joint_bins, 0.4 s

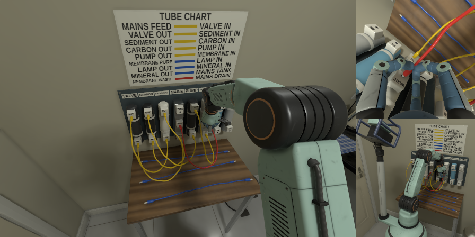R joints 2 26 82 -12 50 -95, 602 -61 1061, 24 -17 -95, -15 97 -21, 1, tips 0 -12 134, 3 4 134, -7 5 133. Torso joints 281. Base. Head -8 36. Camera 59 197 1547, 80 -11 -59, -14 -99 0

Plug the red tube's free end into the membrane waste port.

128 138 112 129 135 127 24 128 130 126 125 127 124 131 127 124 128 128 128 128 128 128
